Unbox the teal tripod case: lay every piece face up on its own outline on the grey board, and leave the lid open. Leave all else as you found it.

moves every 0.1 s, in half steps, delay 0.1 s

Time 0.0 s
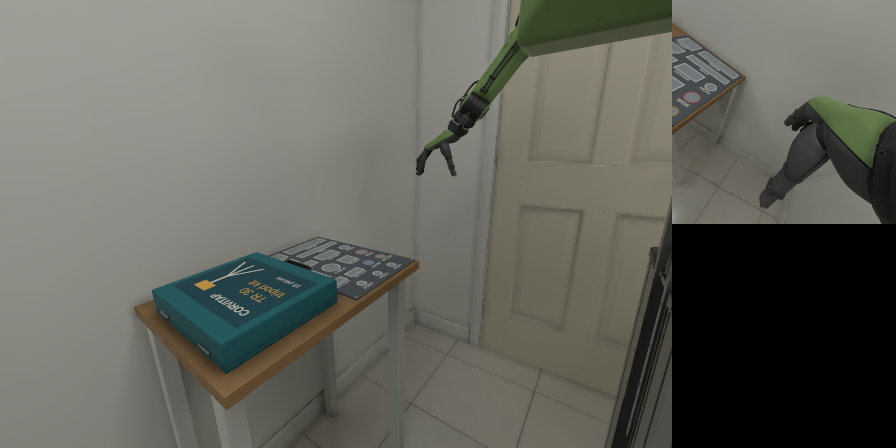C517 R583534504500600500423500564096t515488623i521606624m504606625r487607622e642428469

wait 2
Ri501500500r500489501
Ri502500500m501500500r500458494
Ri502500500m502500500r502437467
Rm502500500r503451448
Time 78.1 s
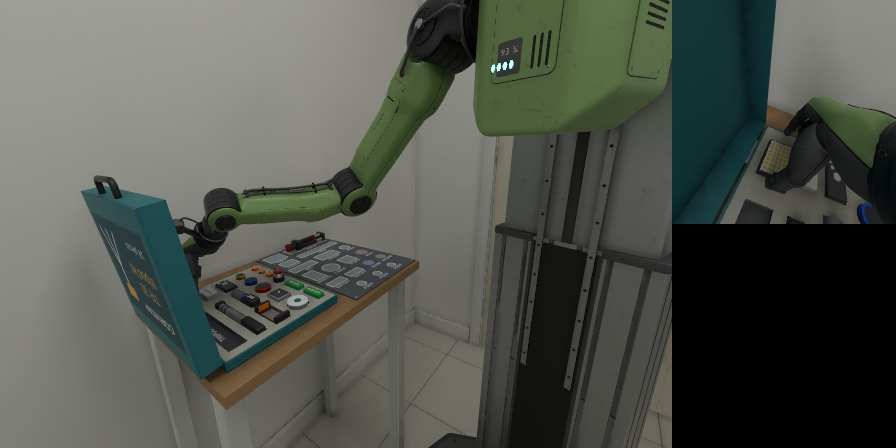C517 R413580400481596479426500567045t515506625i515587626m506544574r490540566e510533423

R500516500
R500512500500498500500
R502508499
R502504499500500500500
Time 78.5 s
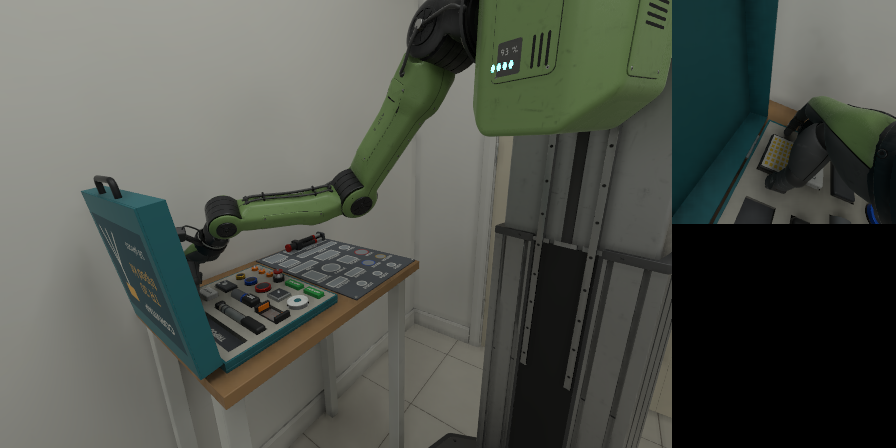C517 R413583400482596479425501566045t515506625i515587626m506544574r490540566e510533422

hold
Rt500503500i500498500
Rt500504500i500497500
Rt500504500
Rt500504500i500497500
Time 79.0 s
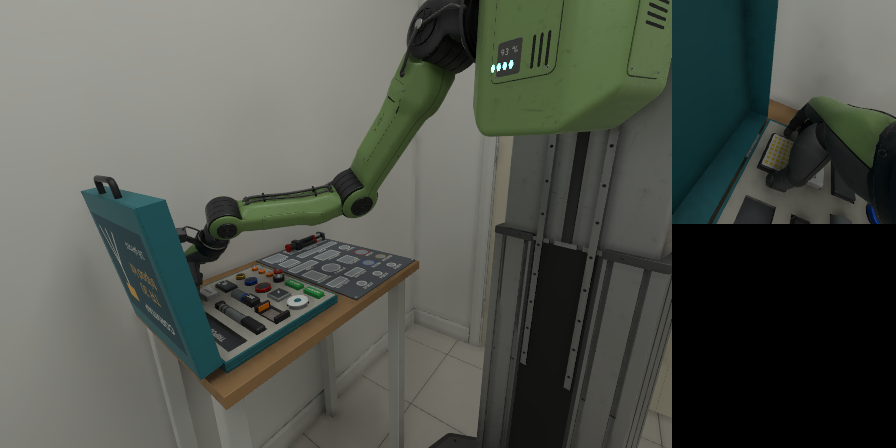C517 R413583400482596479425501567041t515509625i515586626m506544574r490540566e510534422

R499500498t500504500i500497500
Ri500497500
Rt500499500i500496500
Rt500498500
Ri500496500
Ri500496500
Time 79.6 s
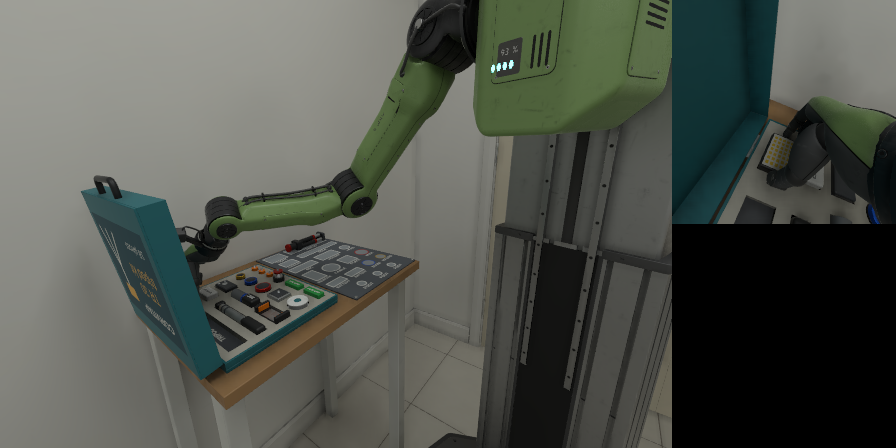C517 R413583399482596479425501567038t515510625i515582626m506544574r490540566e510534421

Ri500496500
Ri500499500
Rt500506500i500495499
Rt501511499i501490498m500500497r500500497
Rt501515499i501486498
Rm500500497r500500497
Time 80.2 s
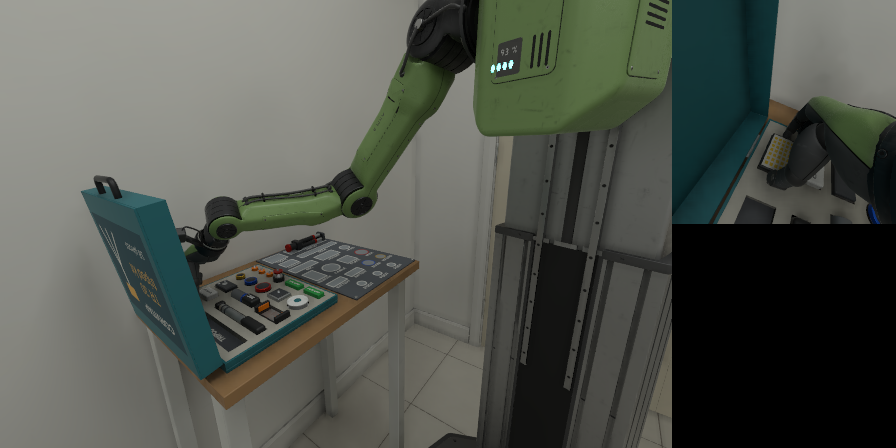C517 R413583399482596479425501567036t515511624i515579625m506544572r490540564e510534421

Rt501516498i502485498m500500497r500500497
Rm500500497
Ri501485498m500500497r500500497
hold
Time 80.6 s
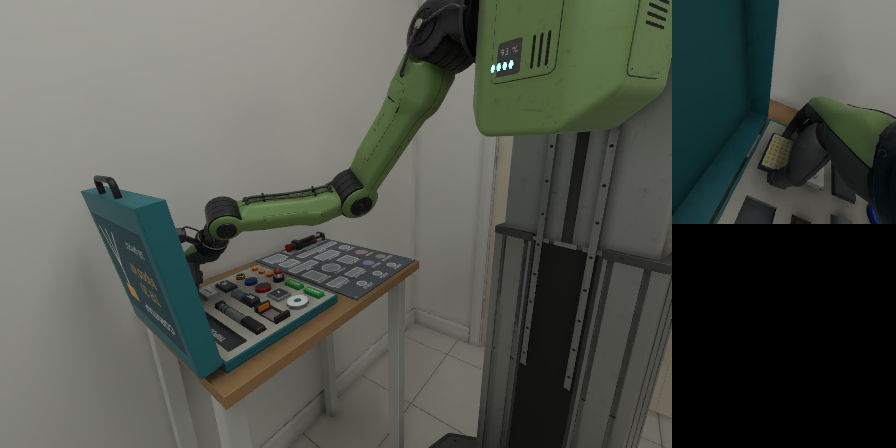C517 R413583399482596479425501567035t515512624i516579625m506544569r490540561e510534421

Rm500500497r500501497
hold
Rm500500497r500501498
hold
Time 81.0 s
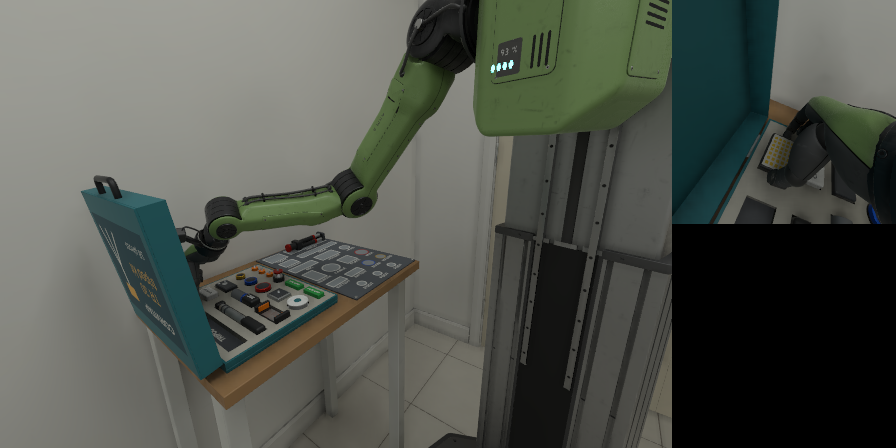C517 R413583399482596479425501567035t515512624i515579625m506544565r490541557e510534421

Rm500501498r500501499
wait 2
R502496499
R501494497
R499490498
R499486498
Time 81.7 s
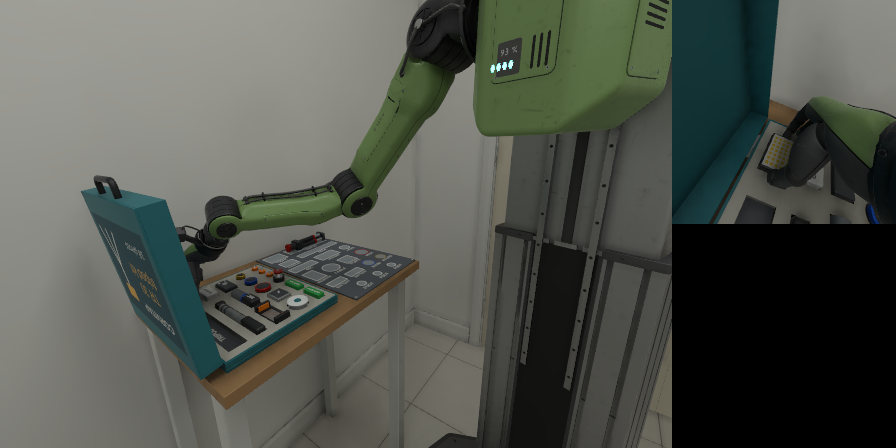C517 R413583399482596479425501567035t515512624i515579625m506545563r490542556e510534422

R500472500501502502500
R502456499502502503500
R502442499504502502500
R502440499504502502500
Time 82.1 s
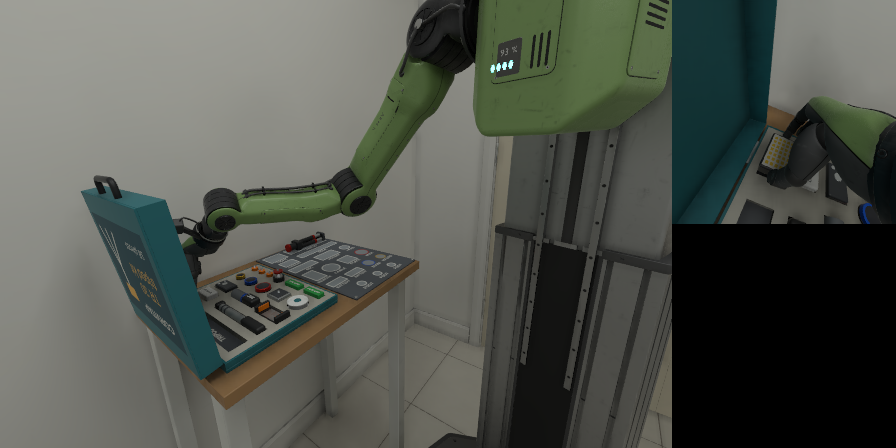C517 R413577399480596480426499567035t515512624i515579625m506545563r490542556e510533423

R499460498504500502500
R500486500
R500498500500500500500t500515498r500501499
hold
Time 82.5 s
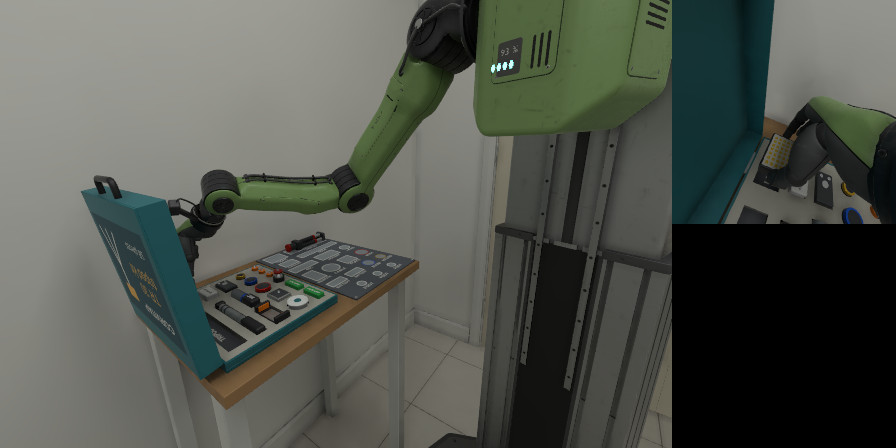C517 R413569399479596482426496568035t515512624i515579625m506545563r490542556e509531425

hold
R502490499e500490500
R500474500e500474500
R500458500e500460500
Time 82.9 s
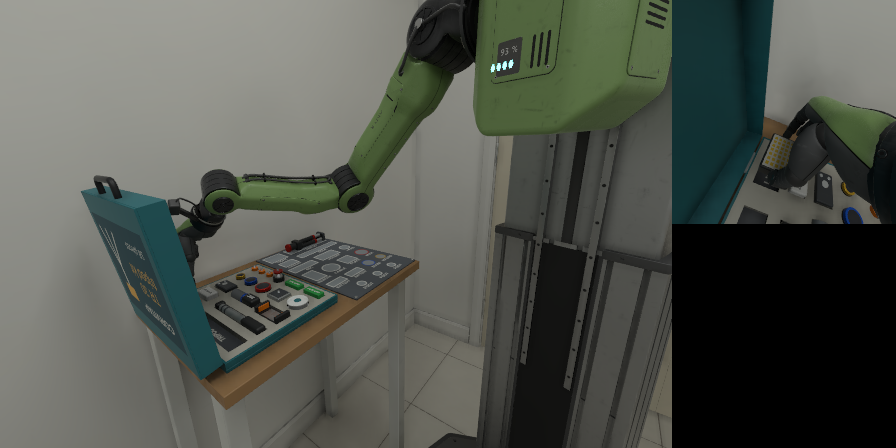C517 R413568399479596482427497568035t514512624i515579625m506545563r490543555e509531425

R500448500e498454501
R500446500e498452501
R500454500e500454500
R500468500e502462499
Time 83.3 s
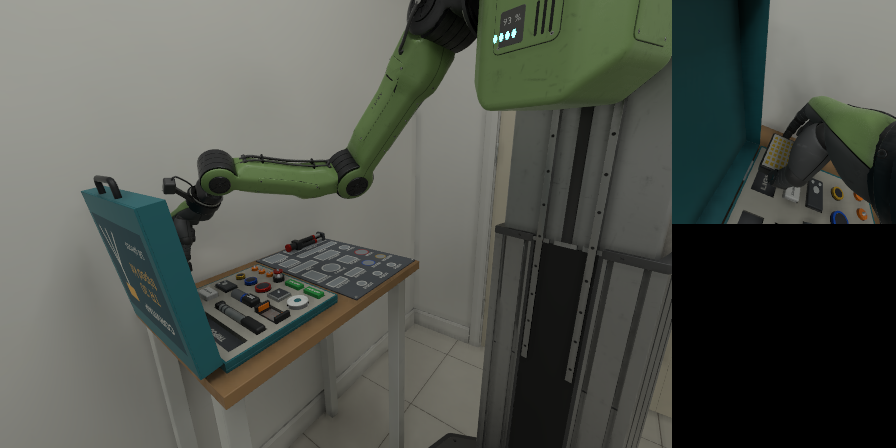C517 R413558399479596482427496568035t514512624i515579625m506545563r490543555e508521425

hold
hold
R502500499
hold
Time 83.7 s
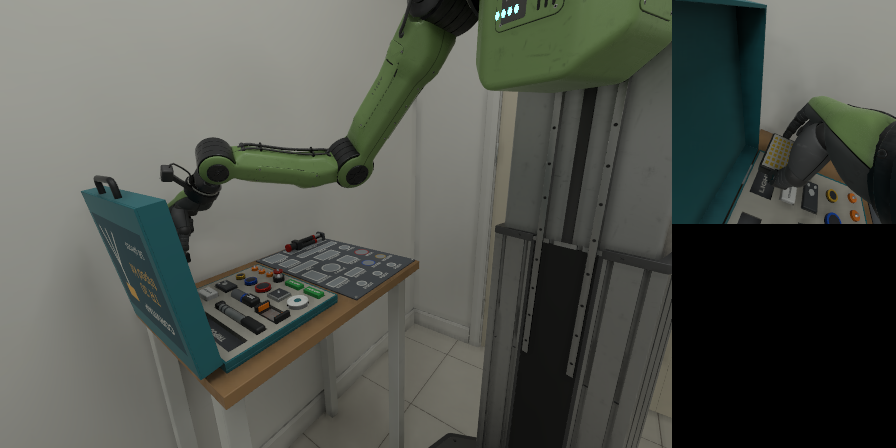C517 R413554399479596482427497568035t514512624i515579625m506545563r490543555e509517424

hold
B500500499
B500500489
B500500472
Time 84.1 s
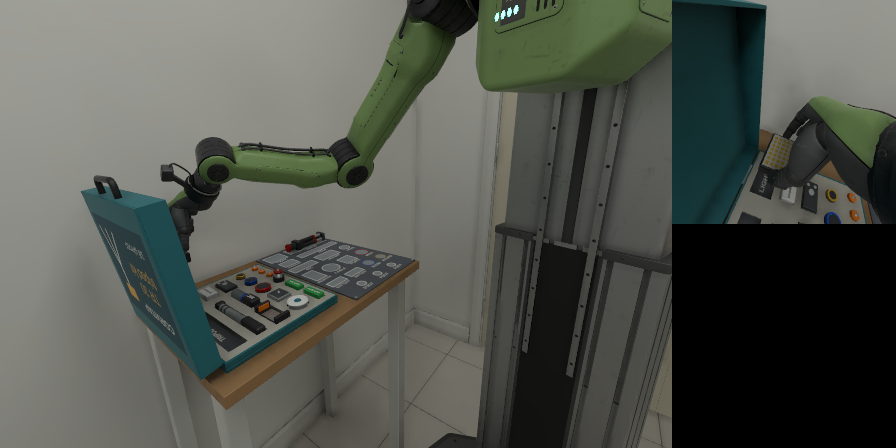C517 R413554400479596482427496568035t514512624i515579625m506545563r490543555e509517425

R501498502 B500500457
R502498503 B500500455
B500500466
B500500484
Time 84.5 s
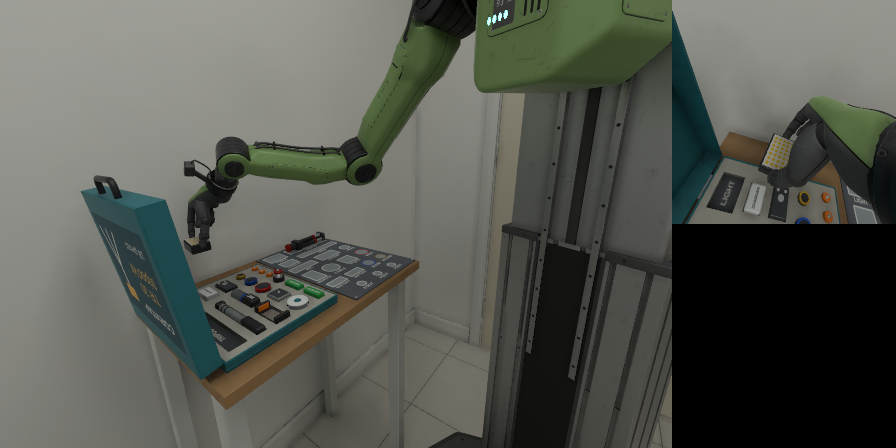C517 R418554420477596485435496576035t514512624i515579625m506545563r490543555e515517433

R498500494
hold
hold
hold
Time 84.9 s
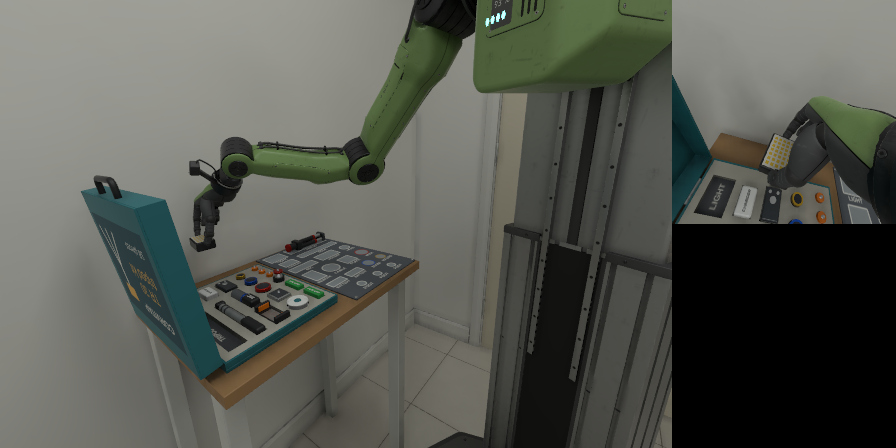C517 R419554421477596485436497577035t514512624i515579625m506545563r490543555e517517434

hold
hold
R501500502500502500500
R510504513499508498500
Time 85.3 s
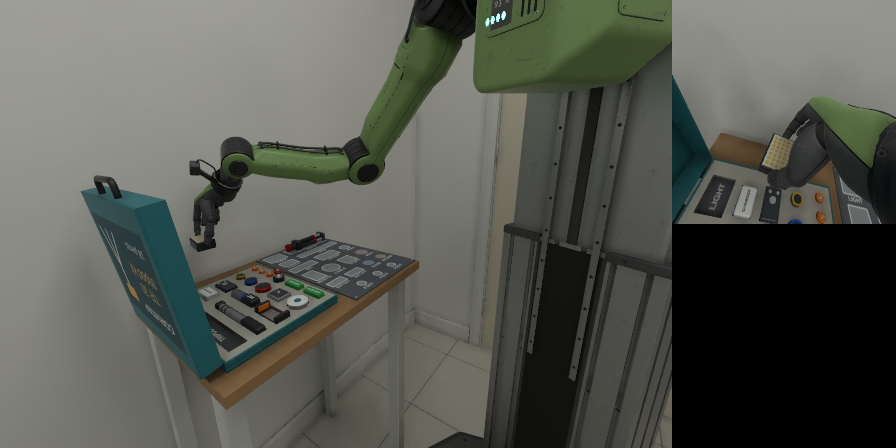C517 R419554421477596485436497577035t514512624i515579625m506545563r490543555e517517434

R518510527499516498500
R525514539496524498500
R528518544495532496500
R529518545495536496500
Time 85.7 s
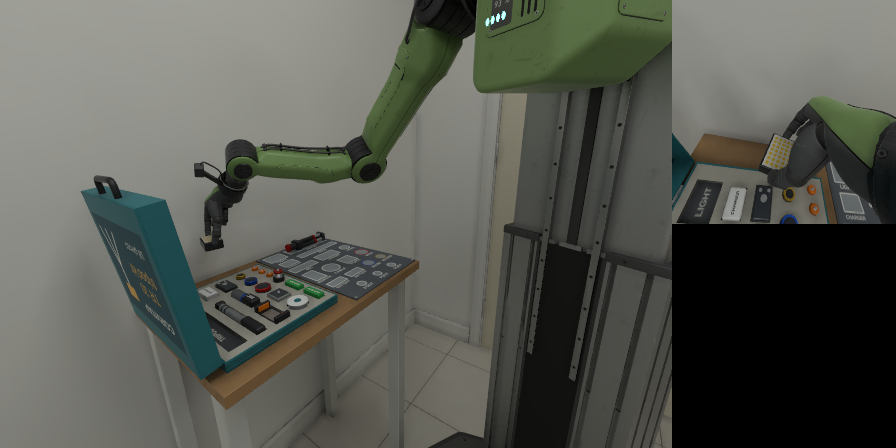C517 R423556428476596486447499585035t514512624i515579625m506545563r490543555e518516437

R531518547496536495500
R528516547498536497500
R528516547498536497500
R529516545499536498500
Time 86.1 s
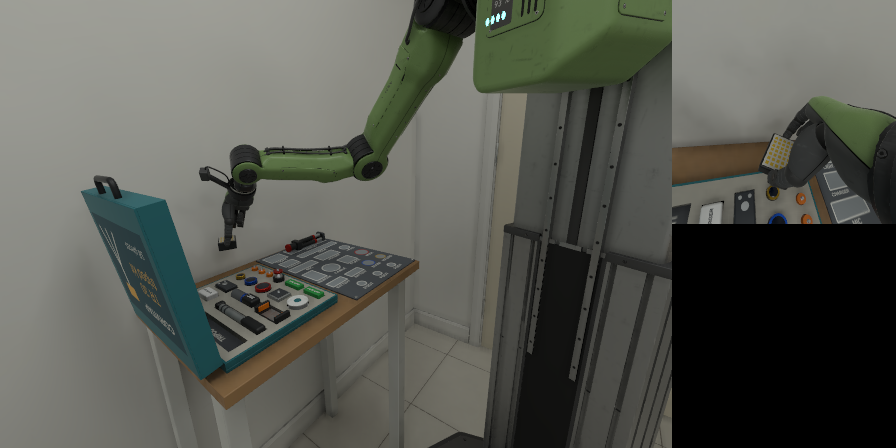C517 R429560438475596490471503596035t514512624i515579625m506545563r490543555e520515440

R529516545499536498500
R528516544500536497500
R528516544502538499500
R528516544502538499500
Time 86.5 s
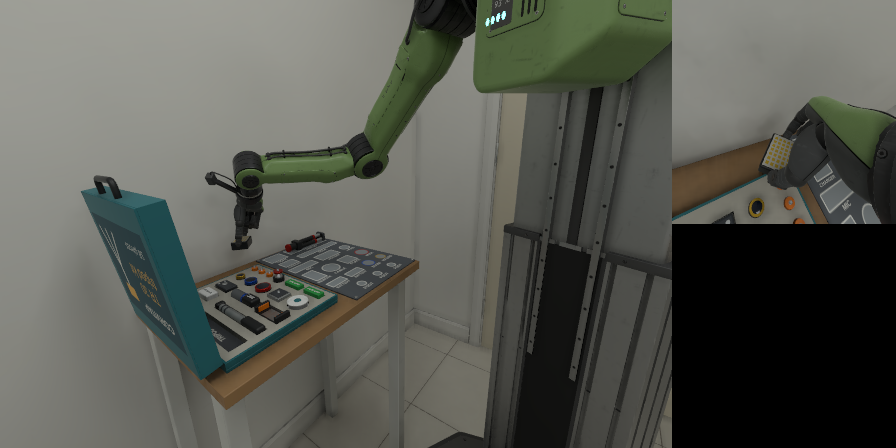C517 R435564447474597496498503600035t514512624i515579625m506545563r490543555e520514442

R528516544503536498500
R527516542504536499500
R527516542504536499500
R527516542506536501500
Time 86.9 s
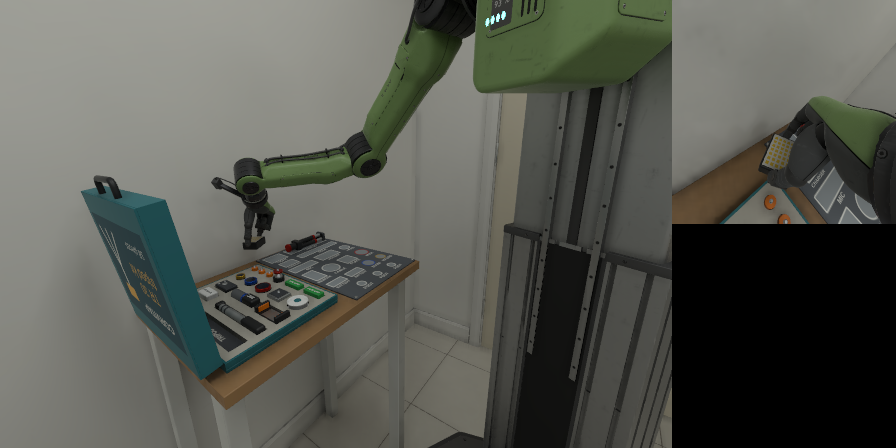C517 R440568457475597505525501597035t514512624i515579625m506545563r490543555e519514442

R527516542506536501500
R527516542506536501500
R526520541504536499500
R523528538503536500500
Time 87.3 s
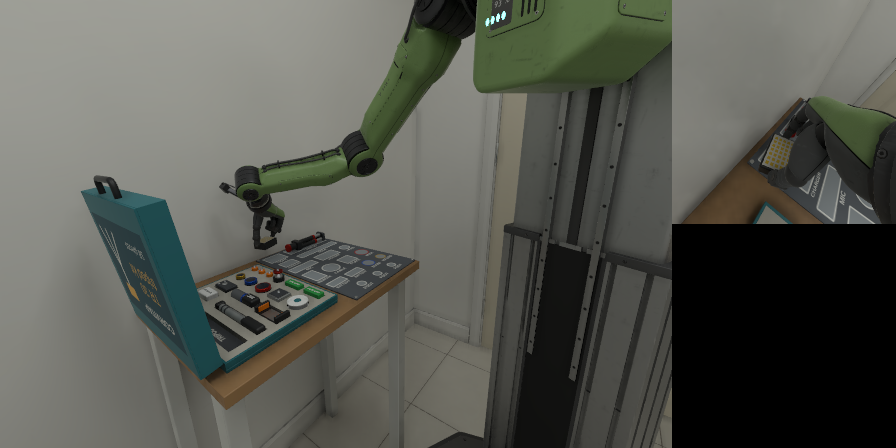C517 R446572466477596515549498587035t514512624i515579625m506545563r490543555e517513441

R519534528501534502500
R512538516500524503500
R506538505498512504500
R503530500497502502500
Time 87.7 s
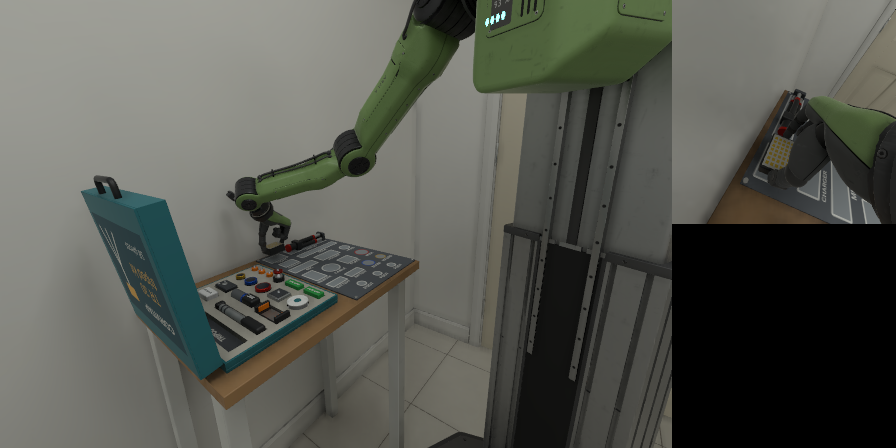C517 R449580472480596520566499575035t514512624i515579625m506545563r490543555e513512438

R502520499498500501500
R500512500498500501500
R499508498t501511499i501488499
Rt500504500i500496500
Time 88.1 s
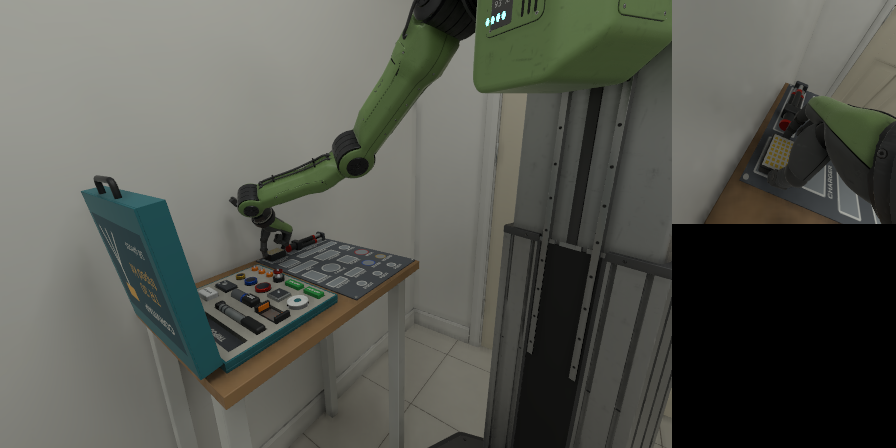C517 R449584472479596519567501574035t514512624i515579625m506545563r490543555e512512436

Rt500499500i500501500
Rt500498500i500502500
Rt500497500i500503500
Rt500496500i500504500
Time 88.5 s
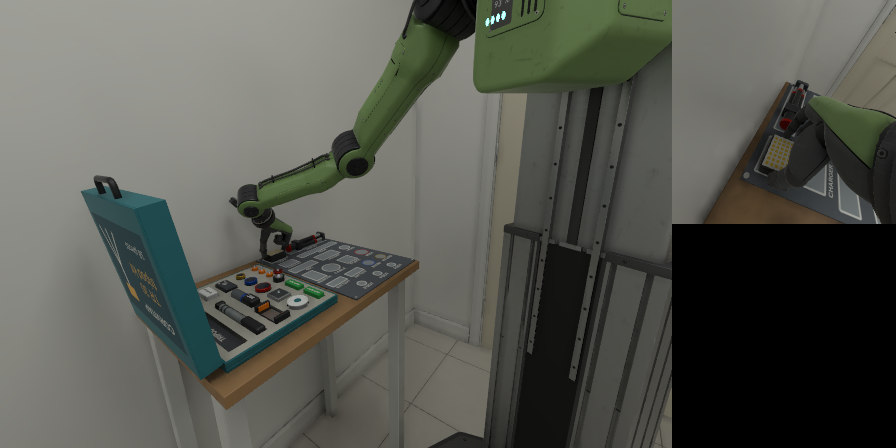C517 R449584471478596518567501574039t514510624i514582625m506545563r490543555e511513436

Ri500505500m500499505r500498504
Rt501498500m500498507r500497506
Rm500499507r500498508
Rm500500506
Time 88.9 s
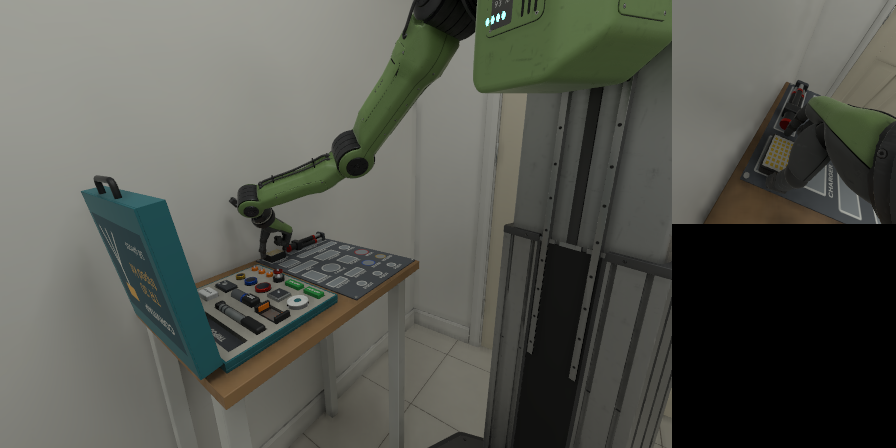C517 R449584471478596518567501575044t515506624i514587625m506543569r490541560e511513436

Rr500500504
Rm500500503
Ri501500500
Rr500500501
hold
R500496500
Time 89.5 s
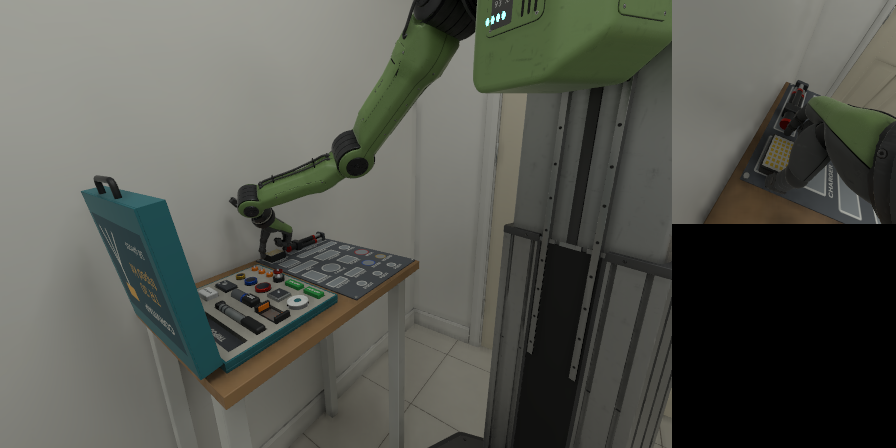C517 R449584471478596518567501575044t515506624i515587625m506543574r490540566e511513436

R499478498503496498500
R495460494505492496500
R491464482500480497500
R488478471499468498500t500504500i500495500
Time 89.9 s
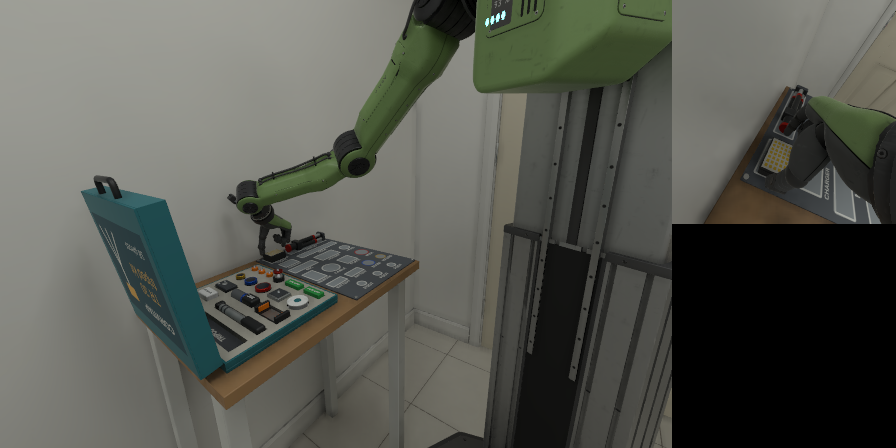C517 R449580471479596519564499576044t515506624i515587625m506543574r490540566e513512438

R486488465497462500500t500505500i500494500
R483492465496462501500t500505500
R481494464494462499500i500497500
R479496463496460501500t500507500i500493500m500500498r500500498
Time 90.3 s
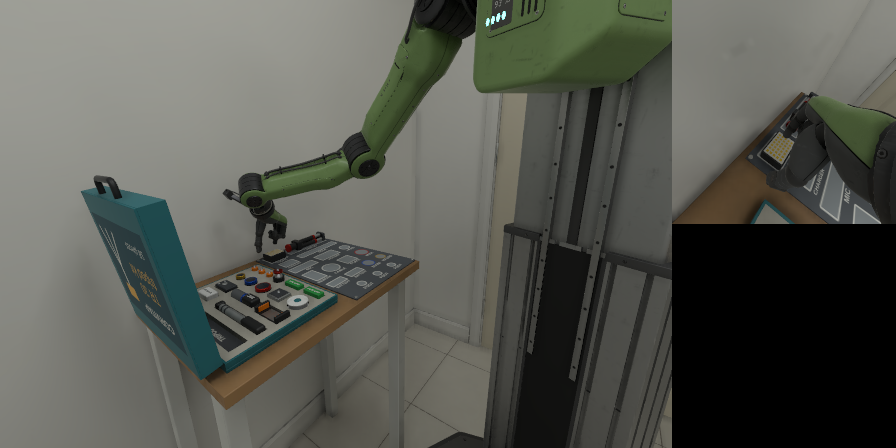C517 R446576464476596511543500590037t515510624i515582625m506543574r490540566e519514441

R481496462496460501500t500501500i500498500m500501500r500499500
R482496463496460501500i500502500r500500501
R482496463498462501500m500500501r500500501
R479498463498462501500
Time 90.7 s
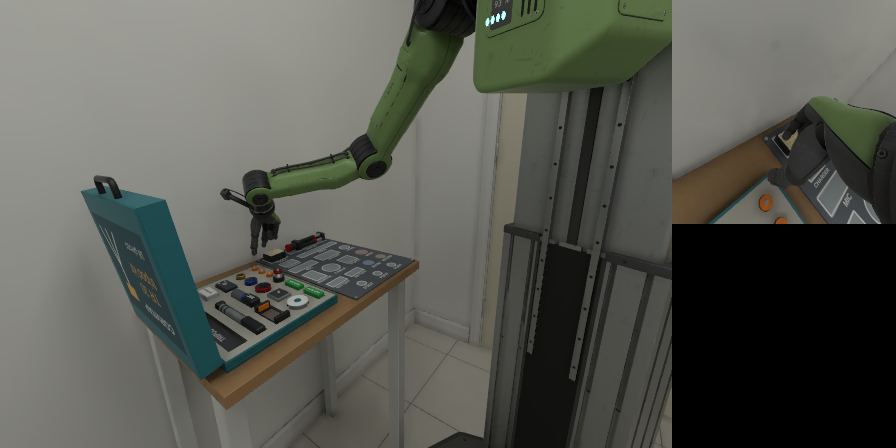C517 R442575456474597501515503599033t515513624i515579625m506544574r490540566e523515442

R481498462498460501500
R481496462500460503500
R481496462500460503500
R481496462501462502500
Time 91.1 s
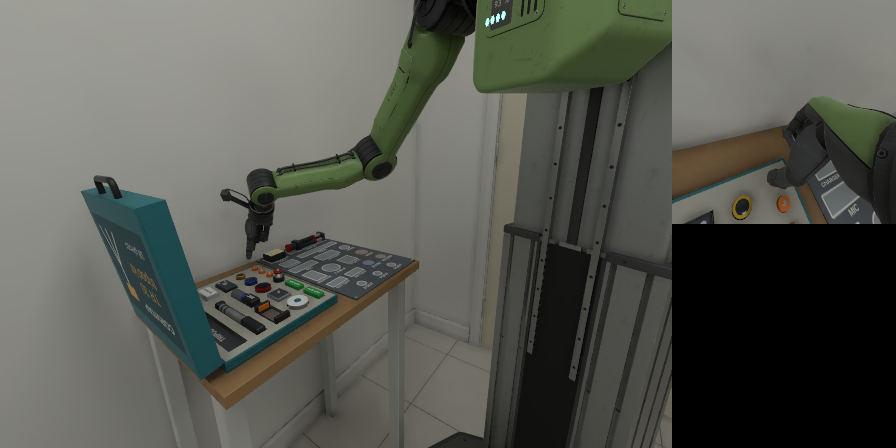C517 R438574448474596493487504599035t515512624i515581625m506543574r490540566e526516443

R481496462502462503500
R480496460504460505500
R481496462504460505500
R481496462504462505500
